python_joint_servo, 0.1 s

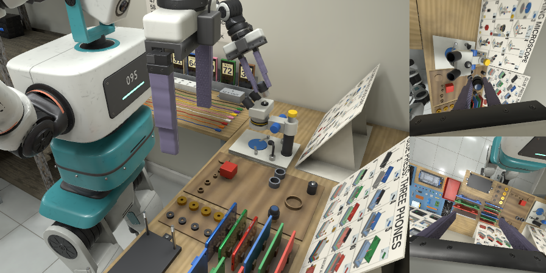R joints 157 35 -124 88 -39 103 -137, 383 -217 1256, 0 0 -100, 0 100 0, 128. L joints 86 100 -67 130 101 -69 -56, 403 343 1069, 51 -27 -81, 86 11 50, 31. Torso joints 367. Base. Camera 551 -603 1503, -29 78 -55, 94 33 -2
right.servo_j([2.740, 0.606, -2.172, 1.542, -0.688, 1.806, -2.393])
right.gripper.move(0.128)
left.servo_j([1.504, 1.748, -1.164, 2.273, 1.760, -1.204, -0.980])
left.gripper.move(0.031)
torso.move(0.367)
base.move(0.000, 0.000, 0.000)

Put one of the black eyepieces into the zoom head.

right.servo_j([2.741, 0.607, -2.172, 1.543, -0.688, 1.806, -2.393])
left.servo_j([1.589, 2.013, -1.222, 2.337, 1.940, -1.155, -1.491])
left.gripper.move(0.018)
